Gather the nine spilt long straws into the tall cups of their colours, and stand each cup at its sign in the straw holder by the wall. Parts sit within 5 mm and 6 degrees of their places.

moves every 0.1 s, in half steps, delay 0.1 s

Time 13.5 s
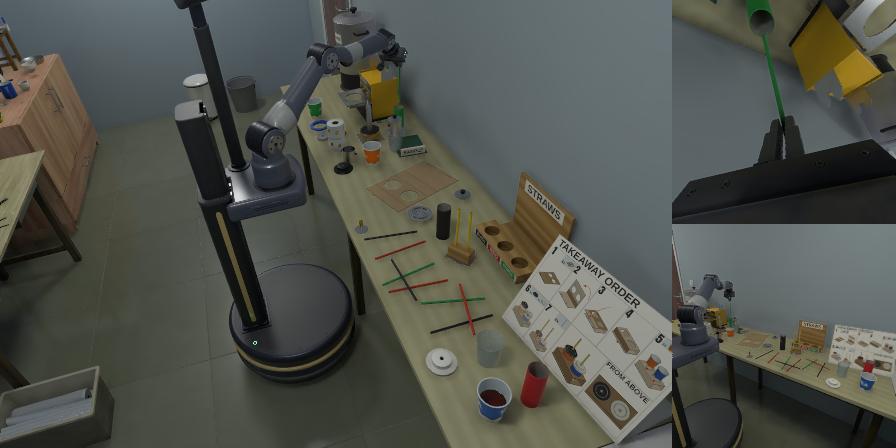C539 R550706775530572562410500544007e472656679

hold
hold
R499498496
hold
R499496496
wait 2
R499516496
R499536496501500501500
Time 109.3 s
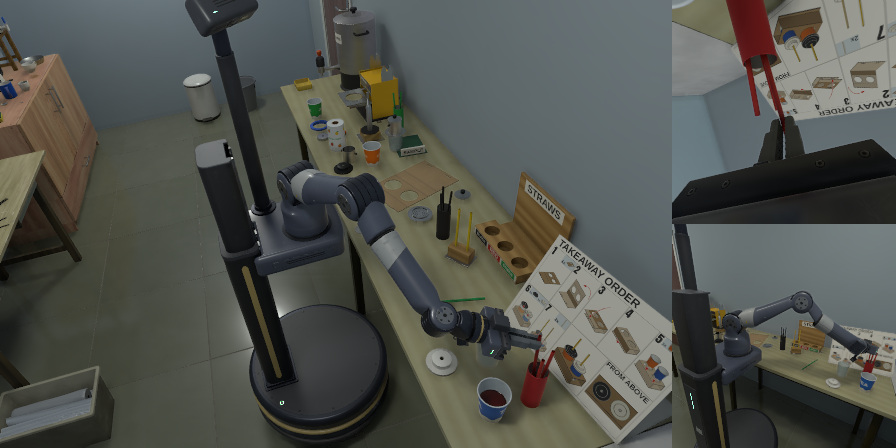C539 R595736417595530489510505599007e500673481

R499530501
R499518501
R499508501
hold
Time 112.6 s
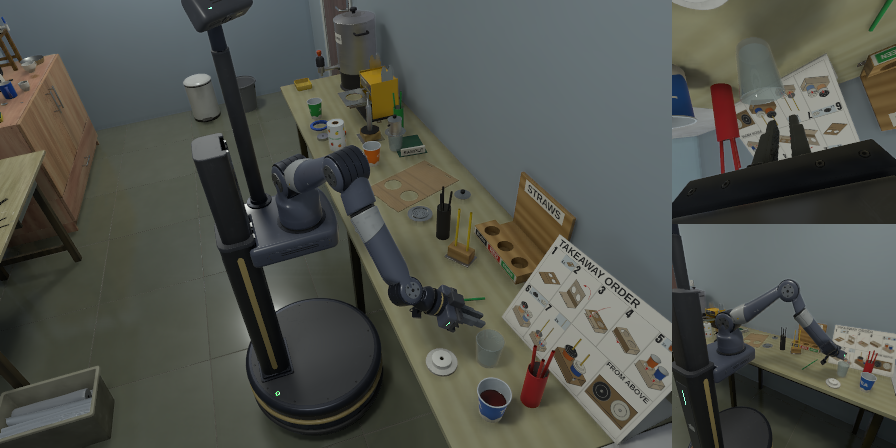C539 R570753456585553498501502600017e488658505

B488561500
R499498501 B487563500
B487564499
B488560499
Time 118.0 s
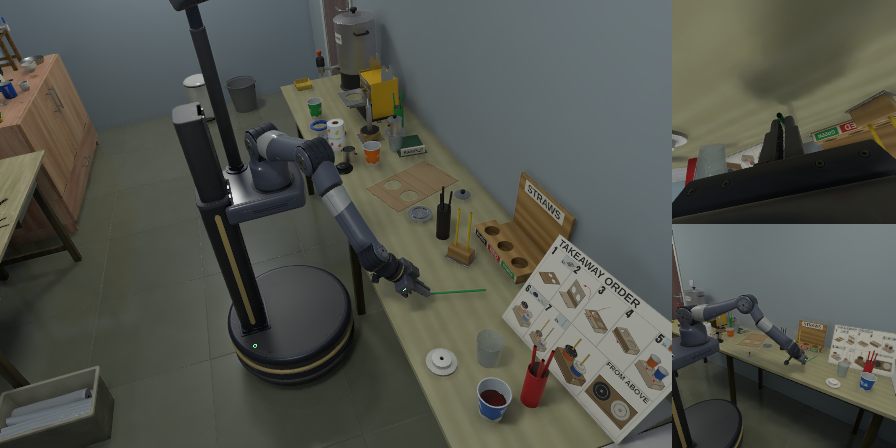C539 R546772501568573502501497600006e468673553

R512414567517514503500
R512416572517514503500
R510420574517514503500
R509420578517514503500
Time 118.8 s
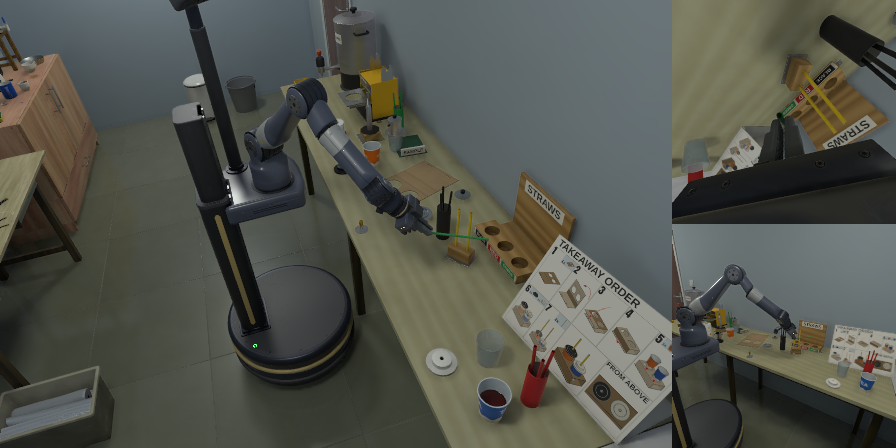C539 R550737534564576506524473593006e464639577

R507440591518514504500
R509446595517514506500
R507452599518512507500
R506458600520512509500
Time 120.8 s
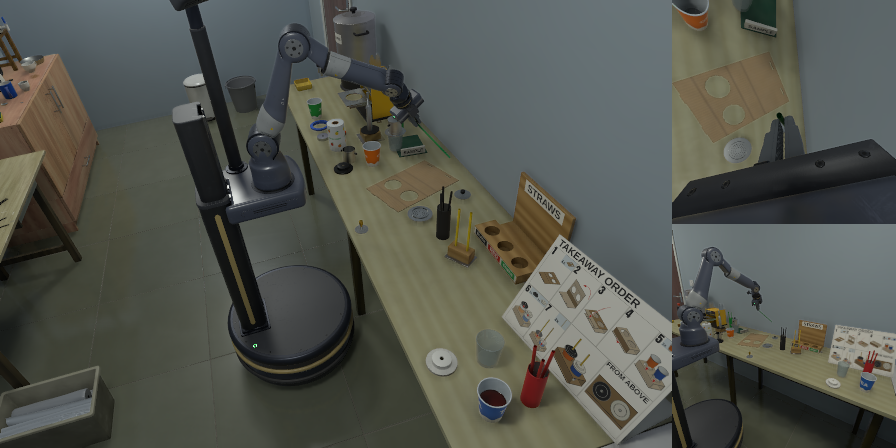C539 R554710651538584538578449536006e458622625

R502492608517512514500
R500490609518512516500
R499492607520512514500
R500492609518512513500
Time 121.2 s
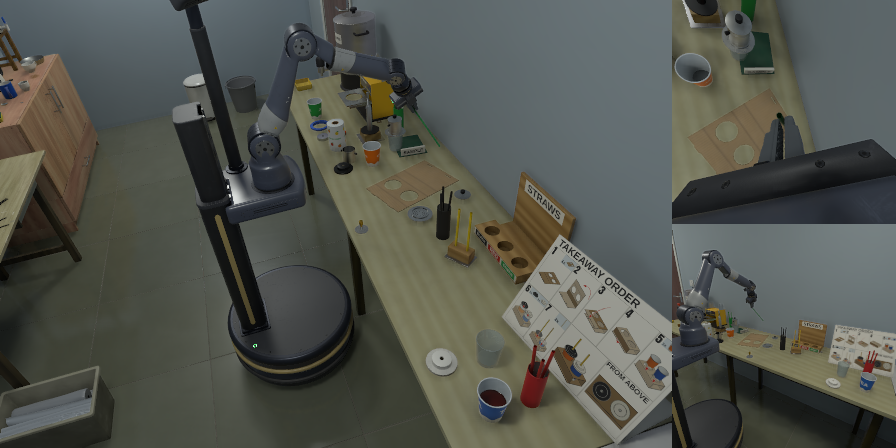C539 R554708676532583546587455522006e461625633

R499492610518514513500
R499494610520514514500
R497494609520512514500
R497494609518512516500
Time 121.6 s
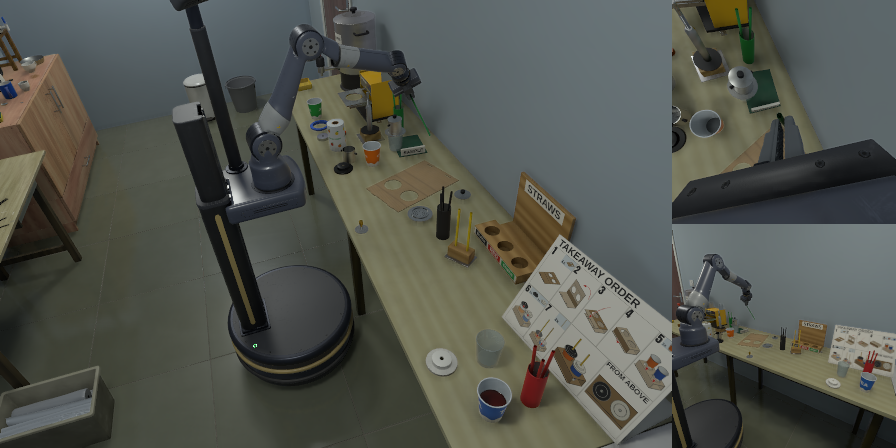C539 R554707700528579554593463507006e466629642

R496494610518514516500
R493496607518514516500
R493496607518514516500
R493496607518514516500
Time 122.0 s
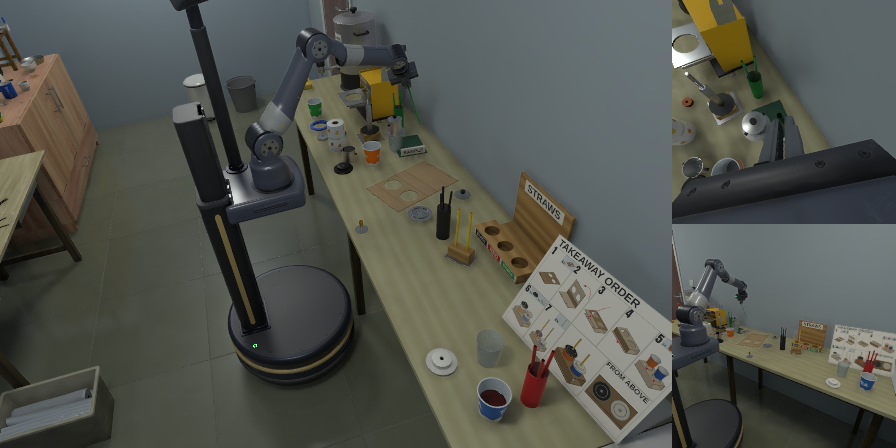C539 R553706726524575562597475493006e470636652

R490496607518514516500
R489496606518512516500
R486496603520512517500
R486498597517512517500
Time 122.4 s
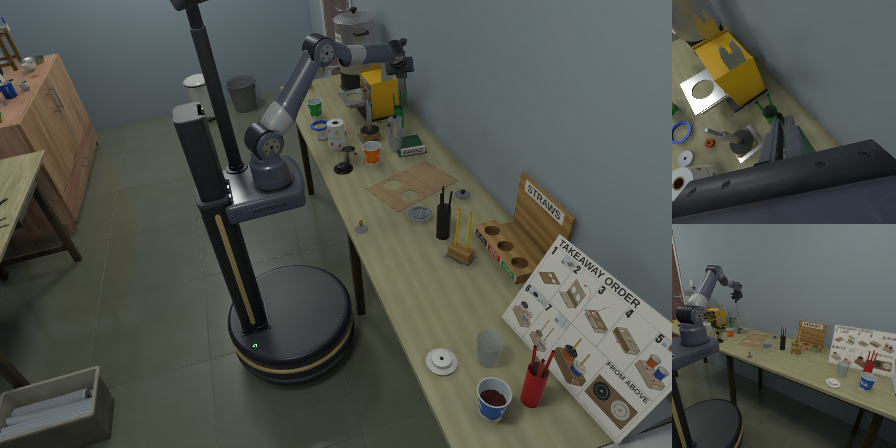C539 R551706750521569569598490480006e473645663

R488498579514512514500
R488498562513510510500
R491498539508506506500
hold
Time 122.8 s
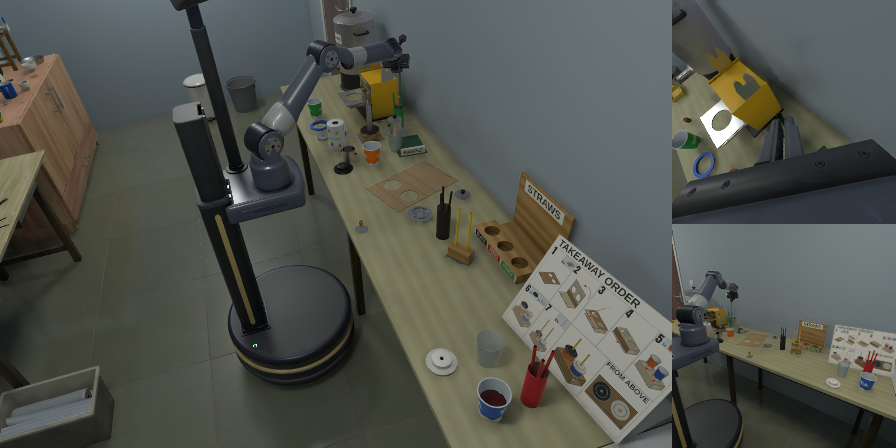C539 R548706767520565574596502472006e473652670

R499496499501500501500
hold
hold
hold
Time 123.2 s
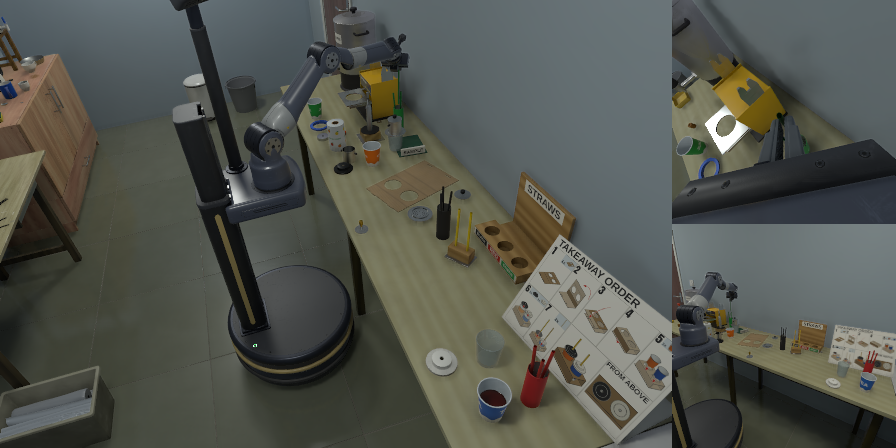C539 R548706768519564574596504472006e474652671

hold
R499498493
hold
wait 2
R499522496
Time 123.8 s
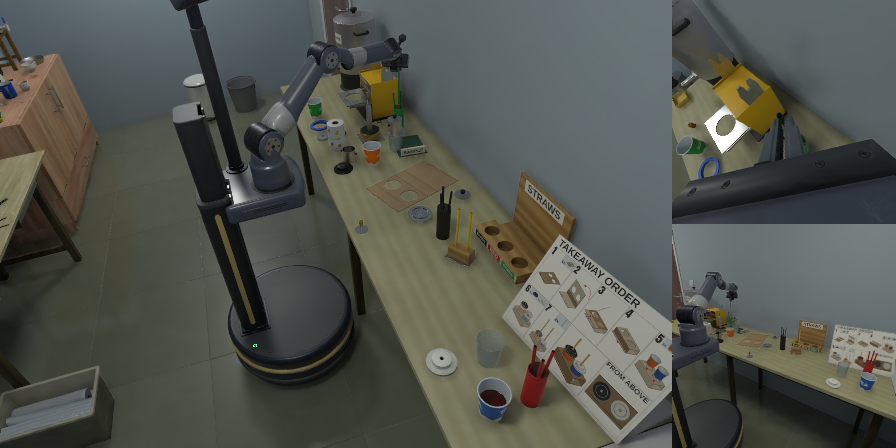C539 R548706767519564574596504472006e474652670

R499548496
R499572496
R499582496
R499590496
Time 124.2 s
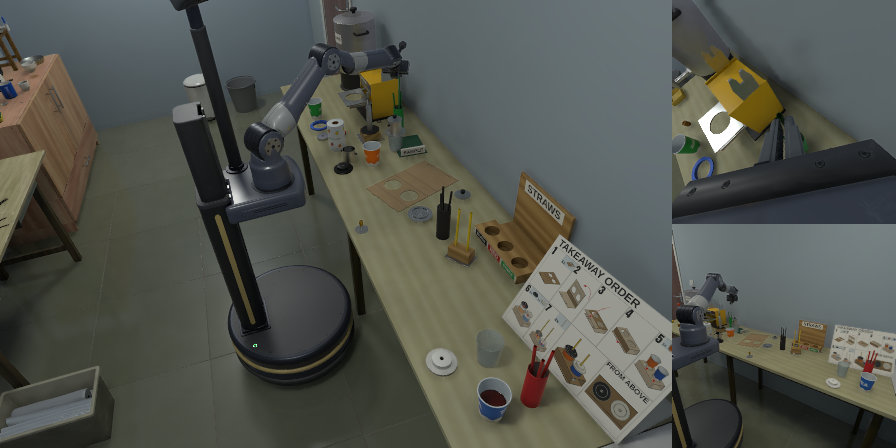C539 R548718767519564574596504472006e476657672

R499588499
R497580497
R497560497
R499538496
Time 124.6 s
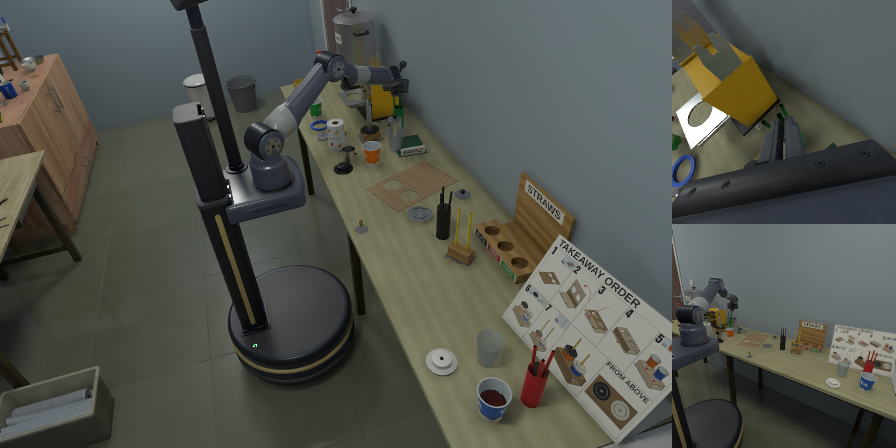C539 R549737767519564574596504472006e479664675

R499526496
R500510497
hold
hold
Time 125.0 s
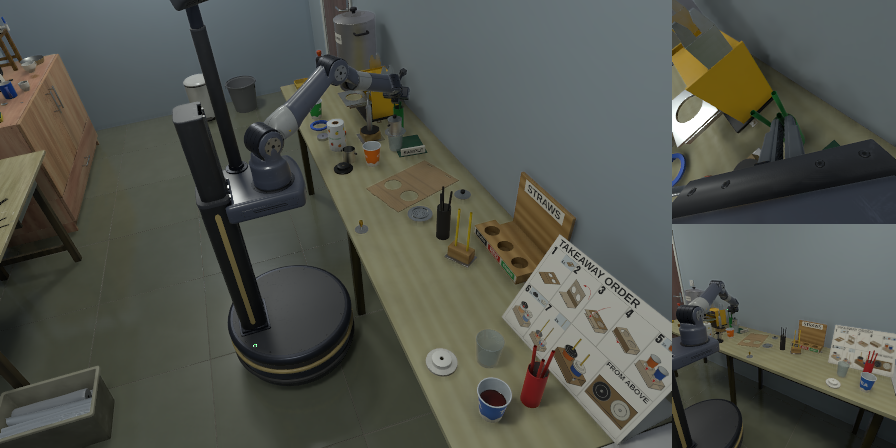C539 R549742767519564574596504472006e480666675

hold
R499496499500500500511
hold
R497498497
hold
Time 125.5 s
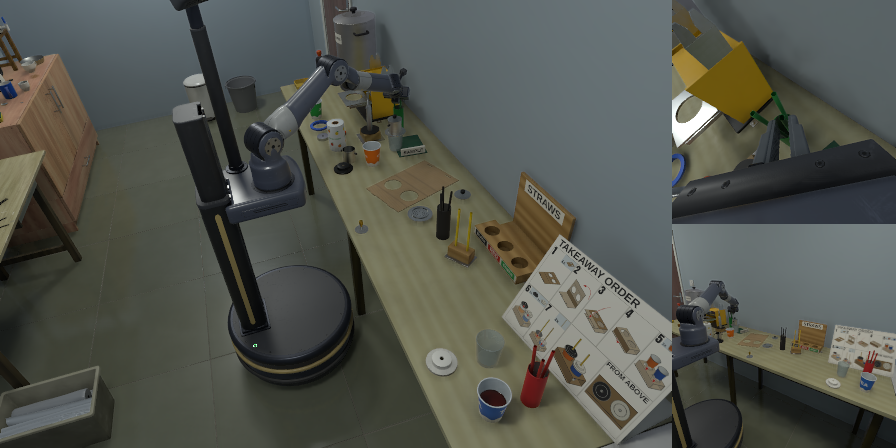C539 R549742767519564574596504472017e480666675

R497488494
R496470484
R492454469
R488442453496498501500
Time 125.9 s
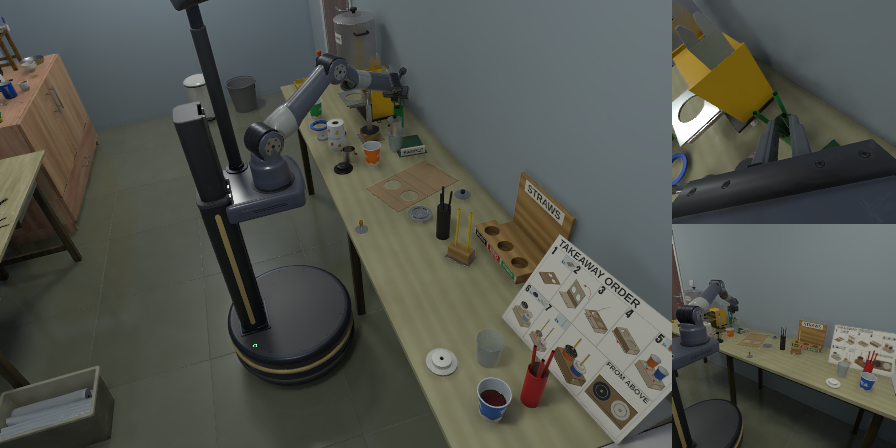C539 R548738765519564574596504472017e478661673

R484446435486498503500
R480458413476498504500
R477472399470496507500
R477480396467496510500
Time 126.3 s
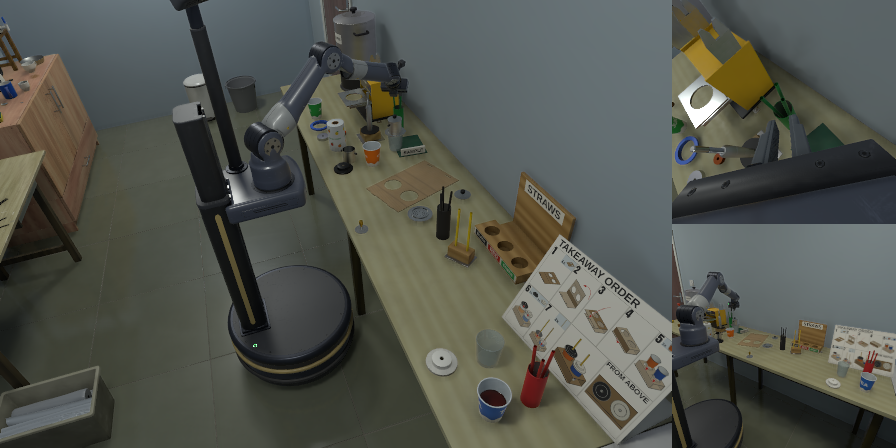C539 R544728749517573566596502473017e474647664

R477484396465496509500
R476484398463496508500
R477486396463498508500
R476486398463498508500
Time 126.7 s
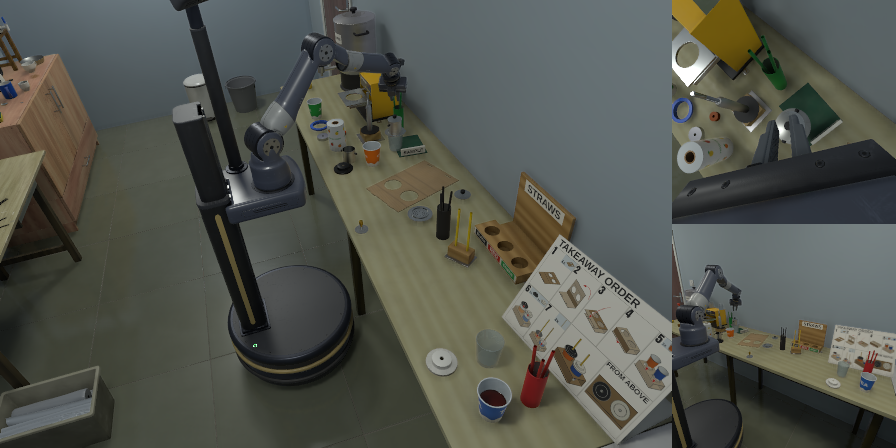C539 R540725727511589545597501475017e469638657

R476486398465498509500
R477484396465498509500
R479486401465496509500
R480486411467496507500
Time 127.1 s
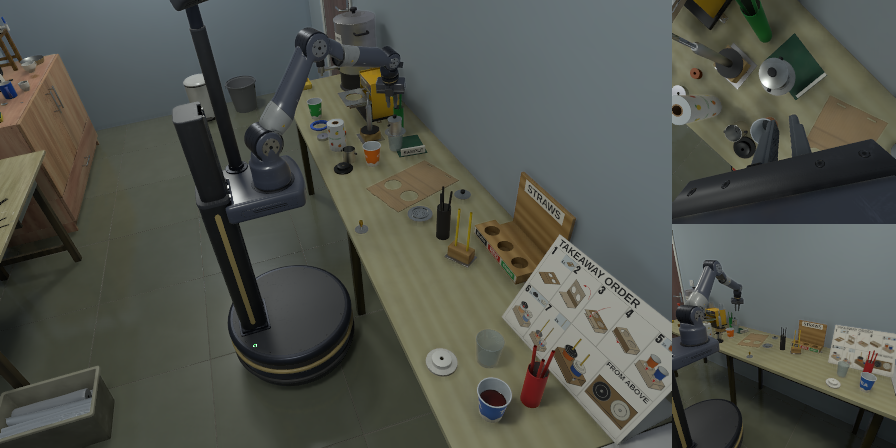C539 R535722705504598520597501476017e466633652

R484486423472498505500
R485488439477500505500
R491492462486500503500
hold
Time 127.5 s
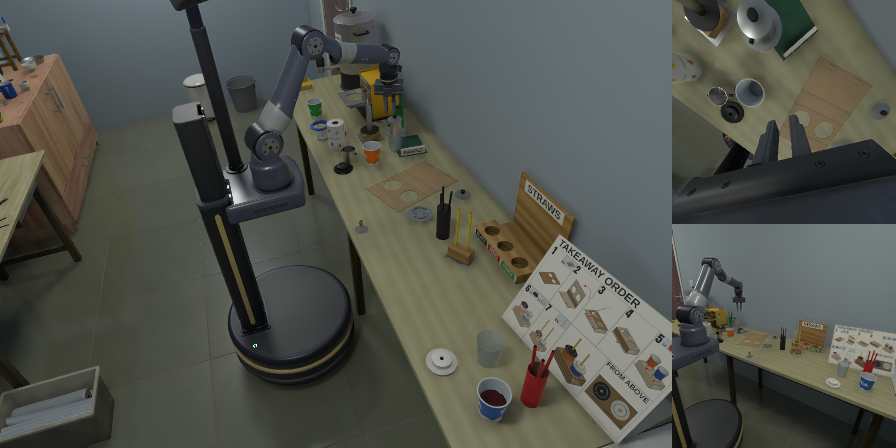C539 R532720690500600502597500477017e464631650

R499500496
hold
hold
hold
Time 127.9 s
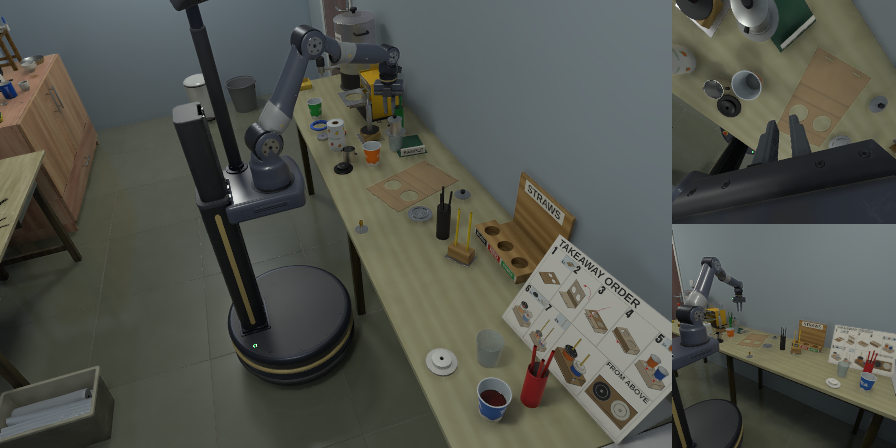C539 R532720689500600500597500477017e464631650

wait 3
B500504500
B498515500
R497500503 B495531499
B494544499
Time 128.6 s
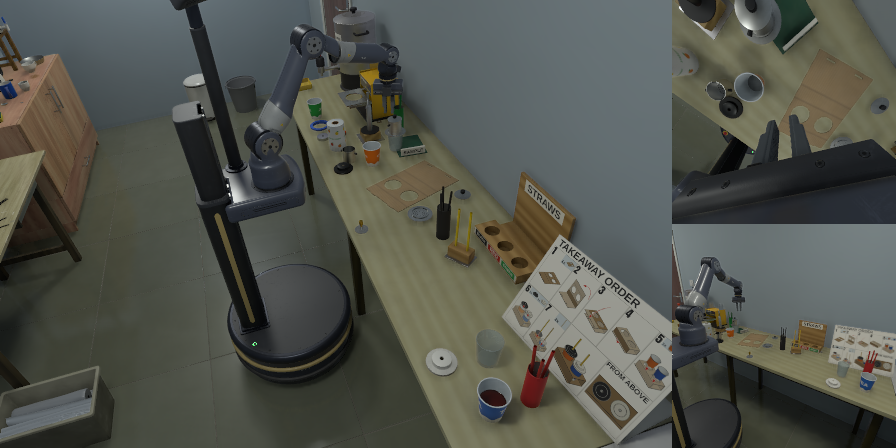C539 R530720694500600500597500477017e461631656

B493550500
B493550500
B494543499
B496530499
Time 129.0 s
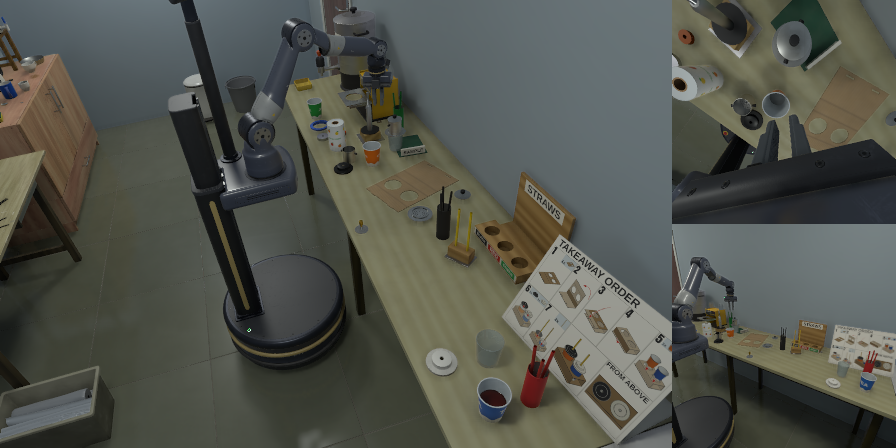C539 R520720715500600500597499477017e453631675

B498515500
B503508500
B509515500
B516528500
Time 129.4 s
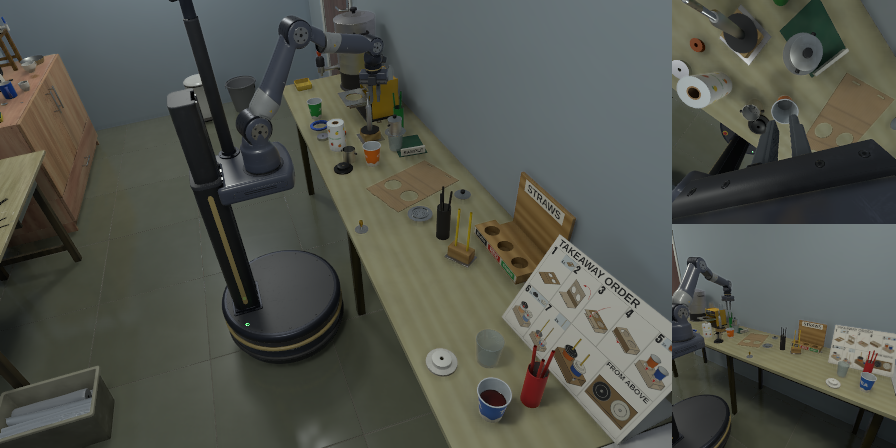C539 R520719720501600500597500476017e452631682

B522540500
B527547500
B528550499
B527549499
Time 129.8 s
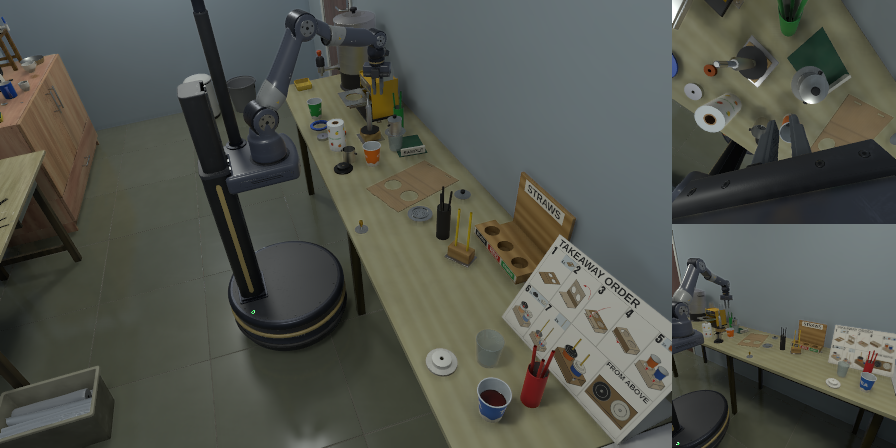C539 R525720743500600500597500477017e457631704

B524543500
B520535500
R499498496 B513523500
B506512500
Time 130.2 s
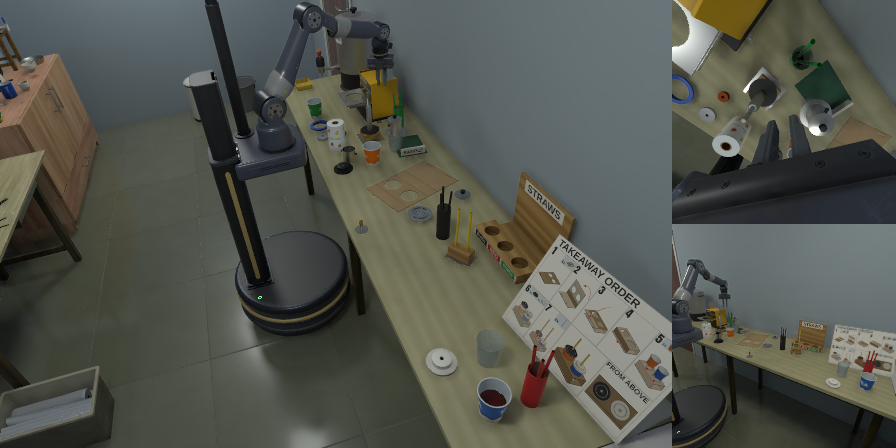C539 R529720761500600500597500476017e461631721

hold
hold
hold
hold
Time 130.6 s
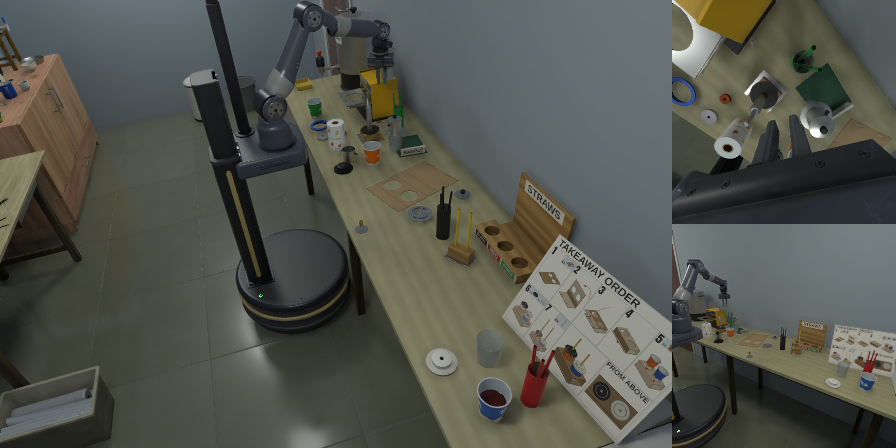C539 R529720761500600500597500476017e461631722

hold
hold
R510506504
R525516512
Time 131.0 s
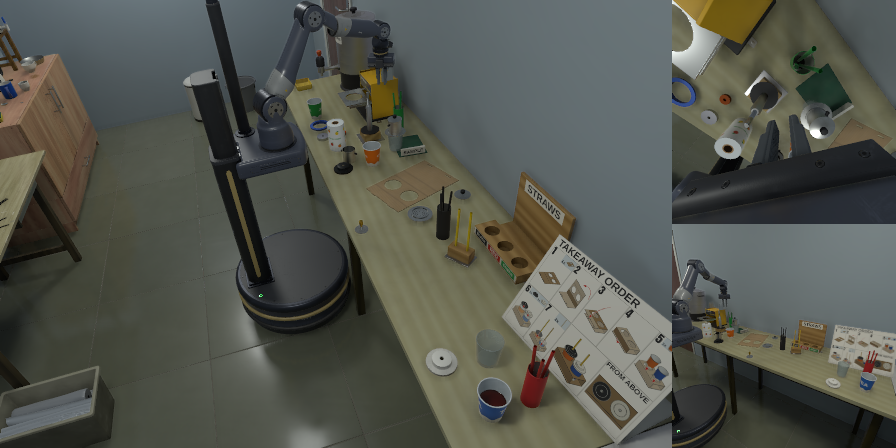C539 R530720762500600500597500476017e462632722

R539528520
R549534525500502500540
R555538528500502500540
R553536526501500499540
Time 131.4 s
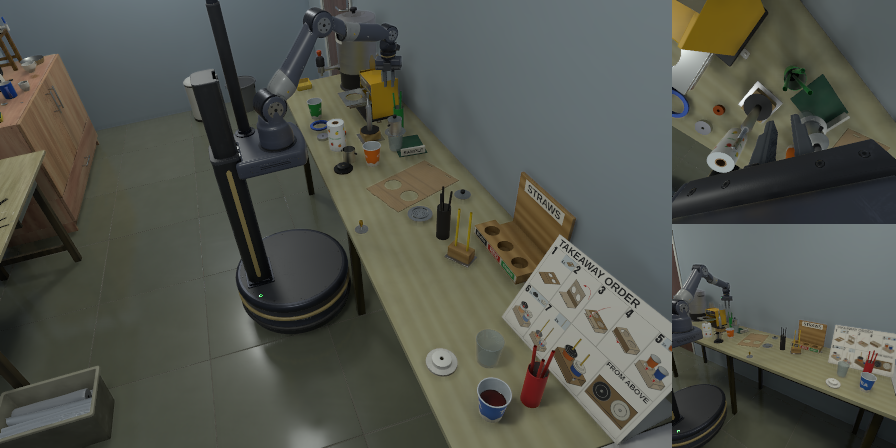C539 R540728767500600500597500476030e471642728

R541528519501500499540
R530520513500500497540
R514510506500500497539
R503502500
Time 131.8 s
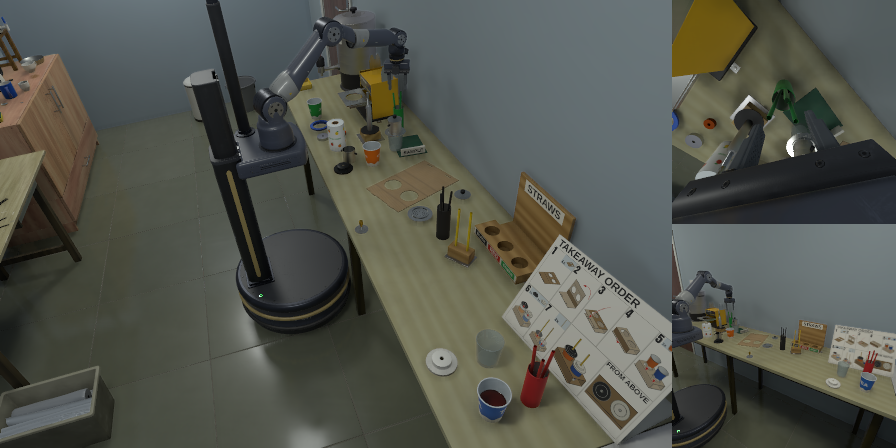C539 R547733771501600500597499476066e477650731

hold
hold
R499498499
hold
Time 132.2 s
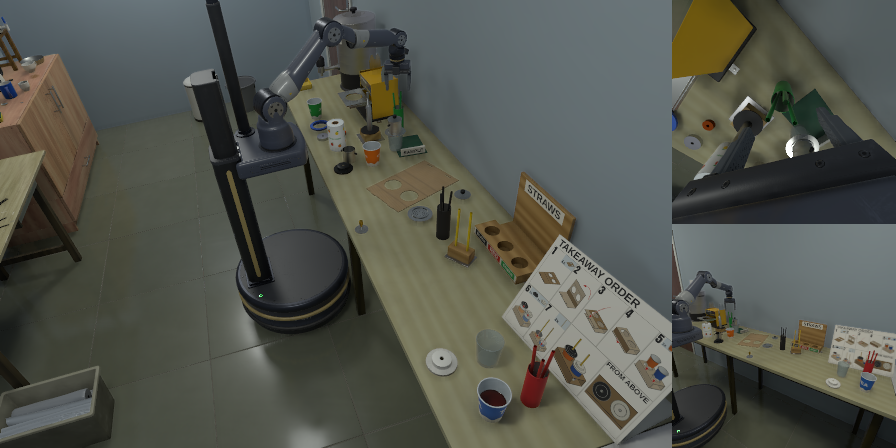C539 R548733771501600500597499476087e477650731

hold
R499520499
R499544499
R497566500
R497578500
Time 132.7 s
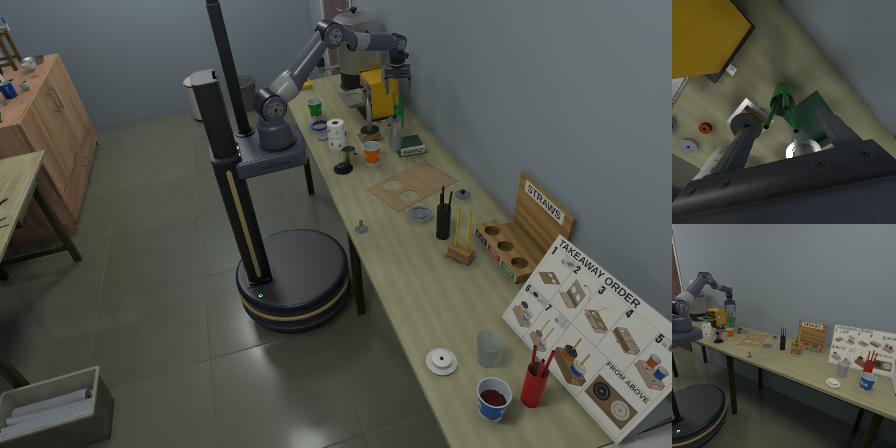C539 R548742771501600500597499476087e479653732

R499576501
R500562500500500500463
R499542499
R499526499
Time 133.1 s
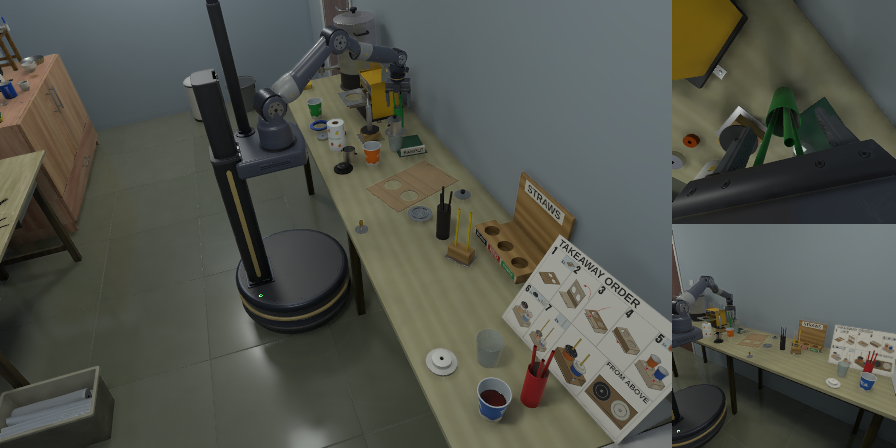C539 R548756772501600500597499476075e482660734

R499512499
R499502499
hold
hold
